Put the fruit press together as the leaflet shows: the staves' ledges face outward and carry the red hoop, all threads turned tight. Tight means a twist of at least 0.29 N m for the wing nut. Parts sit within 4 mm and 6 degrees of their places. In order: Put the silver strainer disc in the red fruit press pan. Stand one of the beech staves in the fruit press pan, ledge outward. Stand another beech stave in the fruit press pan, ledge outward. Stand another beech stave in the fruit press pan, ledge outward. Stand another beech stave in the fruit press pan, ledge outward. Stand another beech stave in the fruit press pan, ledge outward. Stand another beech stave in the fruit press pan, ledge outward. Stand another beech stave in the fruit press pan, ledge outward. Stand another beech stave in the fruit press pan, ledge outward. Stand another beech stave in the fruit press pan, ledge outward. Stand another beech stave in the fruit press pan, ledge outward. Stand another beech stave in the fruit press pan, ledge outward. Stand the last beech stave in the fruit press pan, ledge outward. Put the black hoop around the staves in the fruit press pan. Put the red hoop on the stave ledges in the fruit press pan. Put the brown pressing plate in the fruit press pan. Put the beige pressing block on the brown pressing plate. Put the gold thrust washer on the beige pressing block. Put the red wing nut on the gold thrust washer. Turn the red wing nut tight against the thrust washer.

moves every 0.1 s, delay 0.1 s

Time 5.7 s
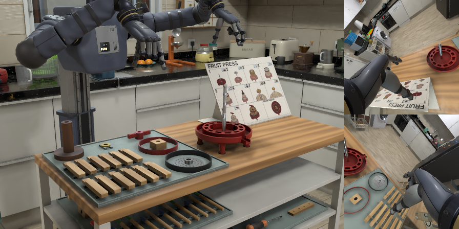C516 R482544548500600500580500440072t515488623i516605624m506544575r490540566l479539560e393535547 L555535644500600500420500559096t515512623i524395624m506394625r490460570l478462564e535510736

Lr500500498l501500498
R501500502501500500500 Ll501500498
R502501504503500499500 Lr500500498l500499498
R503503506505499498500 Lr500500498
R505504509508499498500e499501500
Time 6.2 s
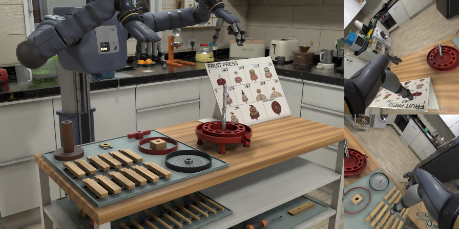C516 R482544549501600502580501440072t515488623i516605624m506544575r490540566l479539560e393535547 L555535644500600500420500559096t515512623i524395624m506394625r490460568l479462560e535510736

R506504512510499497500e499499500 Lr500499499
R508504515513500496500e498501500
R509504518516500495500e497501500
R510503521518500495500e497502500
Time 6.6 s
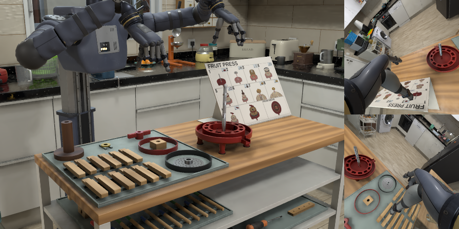C516 R485546554505598517581506442072t515488623i516605624m506544575r490540566l479539560e393536547 L555535644500600500420500560096t515512623i524395624m506394625r490460567l479461560e535510736

R510501523520500495500e498502500
R510499525524501495500e496503500
R511496525527503494500e496502500
R511492525529504495500e498505501
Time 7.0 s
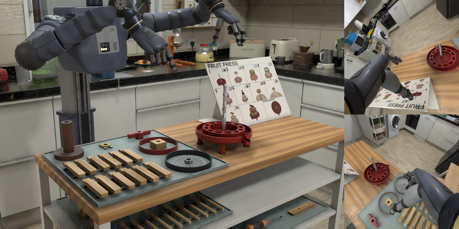C516 R490546565513588546582517445072t515488623i516605624m506544575r490540566l479539560e392537547 L555535644500600500420500559096t515512623i524395624m506394625r490460566l479461560e535510736

R511487525532505495500e498505501
R512483523535506495500e495502500
R512479518537508497500e495502500
R512473512540510498500e497505501
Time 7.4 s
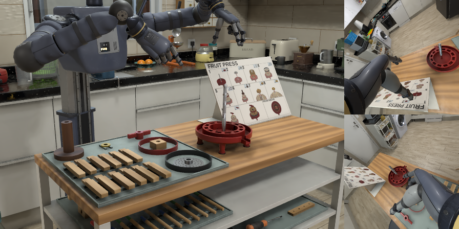C516 R496540578523556580580536452072t515488623i516605624m506544575r490540566l479539560e391538547 L555535644500600500420500559096t515512623i524395624m506394625r490460566l479461560e535510736

R513470505543511499500e496505501
R513468496545512500500e496505501
R514467486547512501500e496505501
R515468476550514503500e497505501
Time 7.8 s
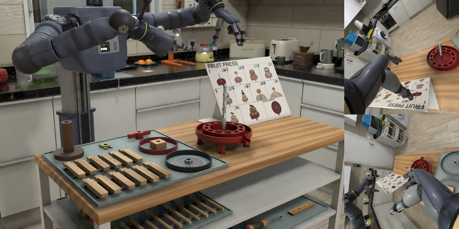C516 R502525581538498592574560470072t515488623i516605624m506544575r490540566l479539560e389540548 L555535644500600500420500560096t515512623i524395624m506394625r490460566l479461560e535510736

R518473466555515506500e499506501
R523483458562515510500e503509502
R528495452569513513500e509512503
R530509451573511515500e513514504
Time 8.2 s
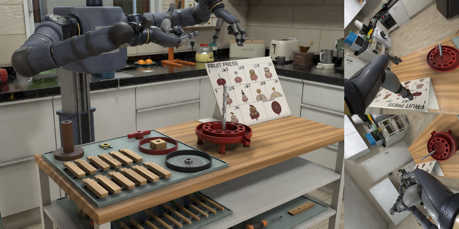C516 R511511565559438552566574514072t515488623i516605624m506544575r490540566l479539560e389542548 L555535644500600500420500559096t515512623i524395624m506394625r490460566l479461560e535510736

R532523456574509516500e516514505
R533534466575506515500e520513506
R532546477575505515500
R530556487573504516500
